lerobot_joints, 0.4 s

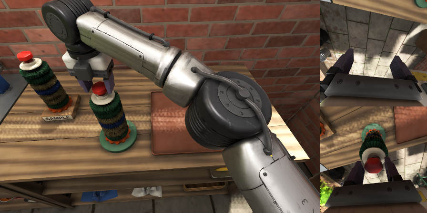R joints 103 -14 -82 44 96 -103 -113, 573 143 279, 0 0 -100, -14 -99 0, 53. L joints 137 78 -100 120 118 -116 48, 330 400 346, 0 0 -100, 0 -100 0, 94. Torso joints 232. Camera 237 -5 577, 64 -4 -77, -6 -100 0
{"right_j1.pos": 103.5, "right_j2.pos": -14.0, "right_j3.pos": -81.8, "right_j4.pos": 43.8, "right_j5.pos": 95.7, "right_j6.pos": -102.7, "right_j7.pos": -112.6, "right_grip.pos": 57, "left_j1.pos": 137.4, "left_j2.pos": 78.0, "left_j3.pos": -100.2, "left_j4.pos": 120.3, "left_j5.pos": 118.4, "left_j6.pos": -115.6, "left_j7.pos": 47.9, "left_grip.pos": 100, "t1.pos": 231.7}

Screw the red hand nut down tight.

{"right_j1.pos": 103.0, "right_j2.pos": -14.1, "right_j3.pos": -80.6, "right_j4.pos": 44.0, "right_j5.pos": 94.4, "right_j6.pos": -103.3, "right_j7.pos": -130.6, "right_grip.pos": 14, "left_j1.pos": 137.4, "left_j2.pos": 78.0, "left_j3.pos": -100.2, "left_j4.pos": 120.3, "left_j5.pos": 118.4, "left_j6.pos": -115.6, "left_j7.pos": 47.9, "left_grip.pos": 100, "t1.pos": 231.7}
